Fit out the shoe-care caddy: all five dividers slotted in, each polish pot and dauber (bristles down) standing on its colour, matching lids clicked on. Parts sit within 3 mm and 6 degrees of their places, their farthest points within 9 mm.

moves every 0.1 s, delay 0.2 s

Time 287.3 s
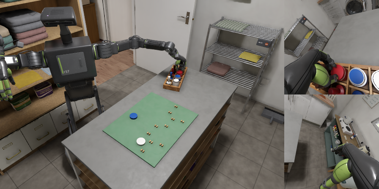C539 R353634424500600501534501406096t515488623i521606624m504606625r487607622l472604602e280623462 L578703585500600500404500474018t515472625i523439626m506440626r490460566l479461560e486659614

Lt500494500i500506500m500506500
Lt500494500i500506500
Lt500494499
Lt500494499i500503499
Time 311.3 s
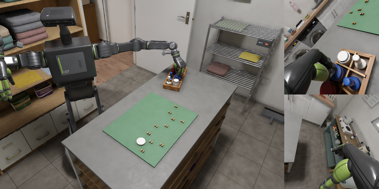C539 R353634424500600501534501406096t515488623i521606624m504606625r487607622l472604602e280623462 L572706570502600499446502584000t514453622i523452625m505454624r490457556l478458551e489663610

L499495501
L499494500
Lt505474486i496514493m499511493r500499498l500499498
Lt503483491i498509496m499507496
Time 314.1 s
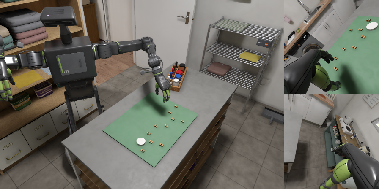C539 R353634424500600501534501406096t515488623i521606624m504606625r487607622l472604602e279622462 L530695485501600500445500583067t515494624i524412626m507413626r490460566l479461560e510648584

L477499454
L477498454
L477499454
L477500454499499500500e500490450
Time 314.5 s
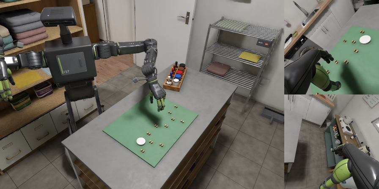C539 R353634423500600501534501406096t515488623i521606624m504606625r487607622l472604602e279622462 L520695464501600500445500583067t515494624i524412626m507413626r490460566l479461560e516644564

L476502454
L477505455
L478510456
L479516457
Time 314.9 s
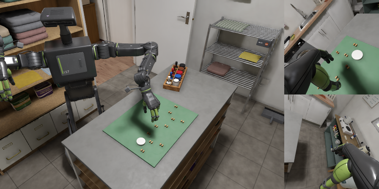C539 R353634423500600501534501406096t515488623i521606624m504606625r487607622l472604602e280623462 L510696444501600500444500583067t515494624i524412626m507413626r490460566l479461560e516640542

L481522462500500500500
L485528471e486508465
L490529481
L495525491
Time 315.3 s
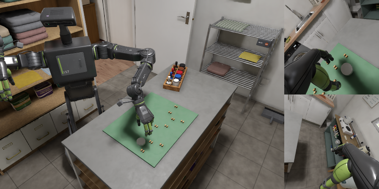C539 R353634423500600501534501406096t515488623i521606624m504606625r487607622l472604602e279623462 L501705426500600500444500583067t515494624i524412626m507413626r490460566l479461560e510642521

L498519497
L500511500
L500505501
hold
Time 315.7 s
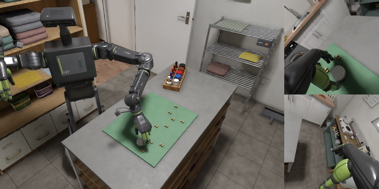C539 R353634423500600501534501406096t515488623i521606624m504606625r487607622l472604602e279623462 L499715421500600500444500583067t515494624i524412626m507413626r490460566l479461560e507646514

hold
hold
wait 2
L500499503
hold
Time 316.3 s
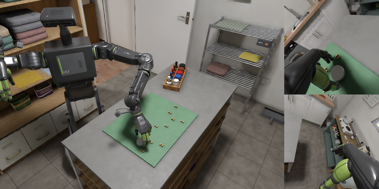C539 R353634423500600501534501406096t515488623i521606624m504606625r487607622l472604602e279623462 L499716421500600500444500583067t515494624i524412626m507413626r490460566l479461560e507647514

hold
hold
L499506501t500495500i500505500m500505500
L499513501
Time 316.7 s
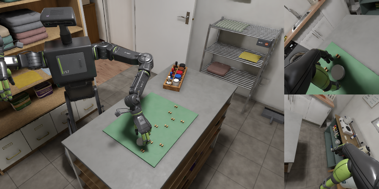C539 R353634423500600501534501406096t515488623i521606624m504606625r487607622l472604602e279623462 L499716422500600500444500583067t515494624i524412626m507413626r490460566l479461560e507647514

L499514501m500505500
L499510501t500496500i500505500m500505500
L500505501t500496500i500505500m500505500
Lt500496500i500505500m500505500
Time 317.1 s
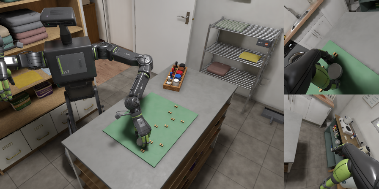C539 R353634423500600501534501406096t515488623i521606624m504606625r487607622l472604602e279623462 L499721422500600500444500583057t515490624i524417626m507418626r490460566l479461560e507649514

Lt500496500i500505500m500506500
Lt500496500i500506500m500506500
Lt500496500i500506500m500506500
Lt500494500i499503500m499504499
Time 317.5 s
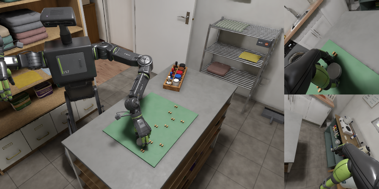C539 R353634423500600501534501406096t515488623i521606624m504606625r487607622l472604602e279623462 L499722422501600500444500583047t515486624i524423626m507423626r490460566l479461560e506650513

Lt502478496i498509498m499510497r500500498l500500498
Lt503463490i498516496m499516494r500500497
L500498502t504460487i498519495m500518493l501500497
L500490501t504459486i498522494m500520493r500500497l501499497
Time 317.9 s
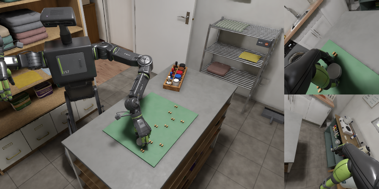C539 R353634423500600501534501406096t515488623i521606624m504606625r487607622l472604602e279623462 L499722422501600500444500583044t515484625i524425626m506426625r490460565l479461559e507650513

L500479501r500500497
L501468503l500500498e504485505
L503461508r500500497l500500498e505481510
L509460519e510483522
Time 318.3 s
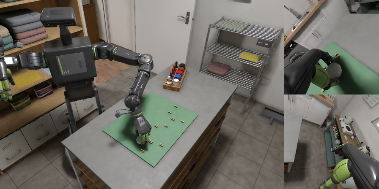C539 R353634423500600501534501406096t515488623i521606624m504606625r487607622l472604602e279623462 L499717422500600500444500583042t515482624i524426625m506426625r490460561l479460555e507648514

L514465531r500499497l500499498e513486532
L519475540e515492543
L522486546e513496546
L523494548r499499498l500499498
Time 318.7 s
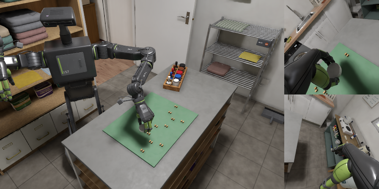C539 R353635423500600501534501406096t515488623i521606624m504606625r487607622l472604602e279623462 L504701432501600500444501583042t515482624i524426625m506426625r490460558l479460553e511641524

L523498548
L523499547
L523499547r500498499l500499499
L522499547
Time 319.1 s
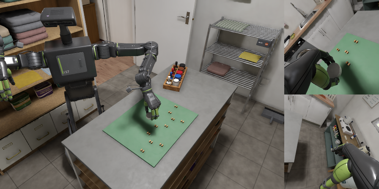C539 R353634424500600501534501406096t515488623i521606624m504606625r487607622l472604602e280623462 L514699452501600500444501583042t515482624i524426625m506426625r490459556l478459551e516641546

L522499548500501500500
L523499548
L523499548
L522500548
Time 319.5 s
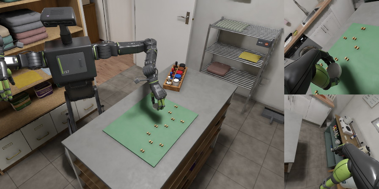C539 R353634424500600501534501406096t515488623i521606624m504606625r487607622l472604602e280623462 L525699473501600499445501583042t515482624i524426625m506426625r490457556l478458551e515645568

L522499547
L523499547e480510538
L523499547e479510535
L522499547e479511530
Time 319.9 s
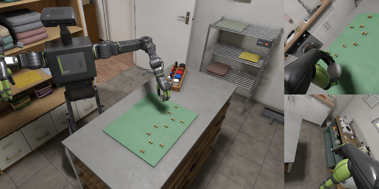C539 R353634424500600501534501406096t515488623i521606624m504606625r487607622l472604602e280623462 L535699493501600499445501583042t515482624i524426625m506426625r490457556l478458551e508649588

L522499548
L522499547
L523499547
L523499547
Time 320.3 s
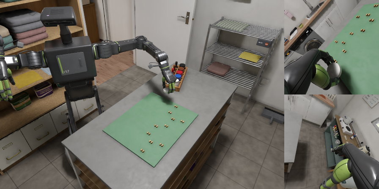C539 R353634424500600501534501406096t515488623i521606624m504606625r487607622l472604602e279622462 L545699514500600499445501583042t515482624i524426625m506426625r490457556l478458551e499653601

L523500547e486507513
L522501547e488509510
L522503546501501500500e492508506
L520504542
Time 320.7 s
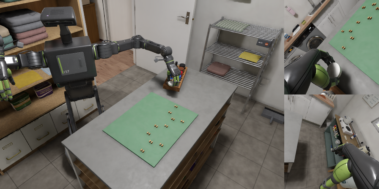C539 R353634424500600501534501406096t515488623i521606624m504606625r487607622l472604602e280623462 L556699535500600499445501583042t515482624i524426625m506426625r490457556l478458551e492656609

L518505537
L513507528
L509507519
L504506510
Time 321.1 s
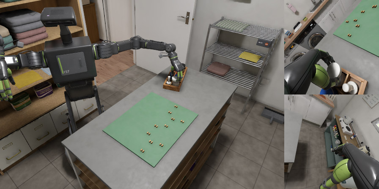C539 R353634424500600501534501406096t515488623i521606624m504606625r487607622l472604602e280623462 L565702552500600500445500584042t515482624i524426625m506426625r490457556l478458551e489658611

L501504503
L500502500
hold
hold
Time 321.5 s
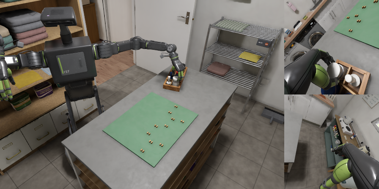C539 R353634424500600501534501406096t515488623i521606624m504606625r487607622l472604602e280623462 L567705556500600500445500584042t515482624i524426625m506426625r490457556l478458551e488659611

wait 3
L498498498
hold
hold
L499499499
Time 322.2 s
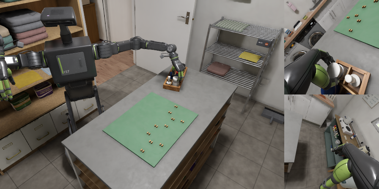C539 R353634424500600501534501406096t515488623i521606624m504606625r487607622l472604602e280623462 L567705556500600500445500584042t515482624i524426625m506426625r490457556l478458551e488659611

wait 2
L501501499498500500500
L502503499498500501500
L502505500499500501500
L500505499
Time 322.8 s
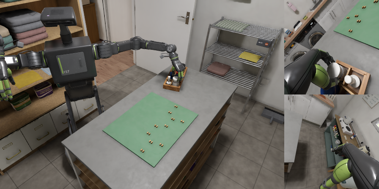C539 R353634424500600501534501406096t515488623i521606624m504606625r487607622l472604602e280623462 L567705556500600499445501584042t515482624i524426625m506426625r490457556l478458551e488660611

L499504499
L498502498
L499501498
L499501499
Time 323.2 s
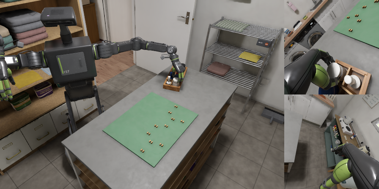C539 R353634424500600501534501406096t515488623i521606624m504606625r487607622l472604602e280623462 L568708556499600498445501584042t515482624i524426625m507426625r490457556l478458551e489661610

hold
hold
hold
Lt501479496i498512498m500510498
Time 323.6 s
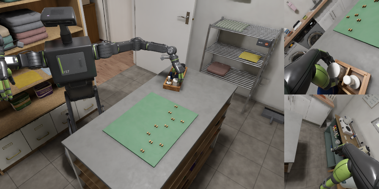C539 R353634424500600501534501406096t515488623i521606624m504606625r487607622l472604602e280623462 L567709555499600498445501584042t515482624i524426625m507426625r490457556l478458551e489661610

Lt501500500i500501500m500501500
Lt500502500i500498500m500498500
Lt500504500i500496500m500496500
Lt500508500i500490500m500490500r500501502l500501501
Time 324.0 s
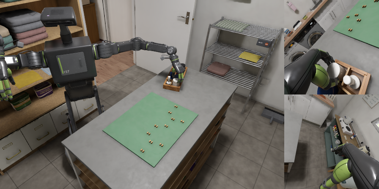C539 R353634424500600501534501406096t515488623i521606624m504606625r487607622l472604602e280623462 L567708555499600498445501584043t515484625i524425626m507425626r490457556l478458551e489661610

Lm500491500r500503503l501503503
Lt500503500i499496500m500495500r500501505l500501504
Lm500500499r500501504l501502505
Lt500498500r500499505l501501506
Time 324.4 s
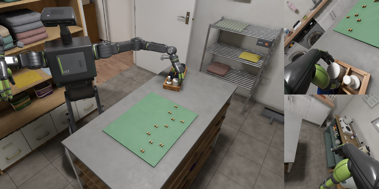C539 R353634424500600501534501406096t515488623i521606624m504606625r487607622l472604602e280623462 L567709555499600498445501584059t515491625i524417626m507417626r490458557l478459552e489661610

Lm500501500r500501505l501501504
Lt500499500r500501504
L499498499l500500501
L498491500r500500501l500500501
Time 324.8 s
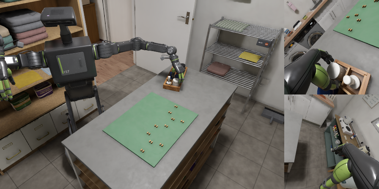C539 R353634424500600501534501406096t515488623i521606624m504606625r487607622l472604602e280623462 L567709555499600498445501584059t515490625i523417626m507417625r490459563l479461558e489661610

L497481500501500499500
L497481500
L497489499501500499500
hold
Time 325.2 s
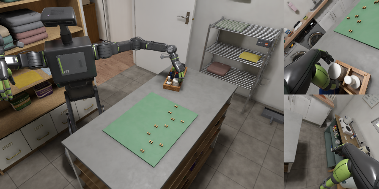C539 R353634424500600501534501406096t515488623i521606624m504606625r487607622l472604602e280623462 L567705556500600498445501584059t515490625i523417626m507417625r490460566l479461559e489660611

L500499500
hold
Lt500496500i500504500m500505500
L499499499
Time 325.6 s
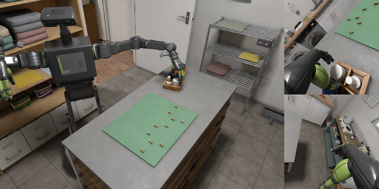C539 R353634424500600501534501406096t515488623i521606624m504606625r487607622l472604602e280623462 L567702556501600499445501584059t515490625i523417626m507417625r490460566l479461559e488659611

Lt500496500i500504500m500505500
Lt500496500i500505500m500505500
Lt500496500i500505500m500505500
L500500499t500496500i500506500m500505500
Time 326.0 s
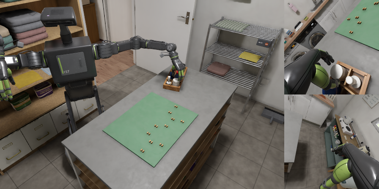C539 R353634424500600501534501406096t515488623i521606624m504606625r487607622l472604602e280623462 L567703556501600499445501584051t515487625i523420626m507421625r490460566l479461559e488659611

Lt500496500i500506500m500505500
L499499500t500496500i500506500m500505500
Lt500495500i500506500m500505500
L499499500t500495500i500506500m500505500
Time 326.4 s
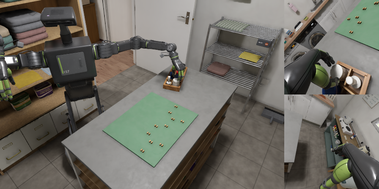C539 R353634424500600501534501406096t515488623i521606624m504606625r487607622l472604602e280623462 L567703555501600499445501584040t515482625i523427626m507427625r490460566l479461559e489659611

Lt500495500i500506500m500505500
Lt500495500i500506500m500505500
L499499499t500494500i500506500m500506500
Lt500494500i500506500m500506500
